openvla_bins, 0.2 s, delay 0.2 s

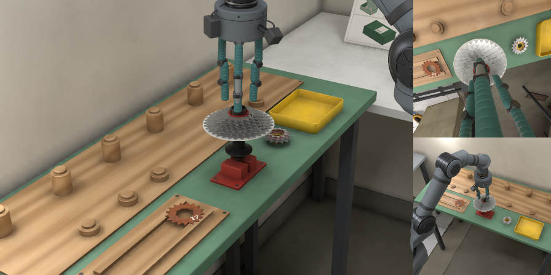R 65 -81 1394, 0 87 50, 9 -50 86, 50. Base. Camera 775, -3 -88 -48

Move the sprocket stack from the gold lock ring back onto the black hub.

146 114 149 127 121 123 114 128 128 128
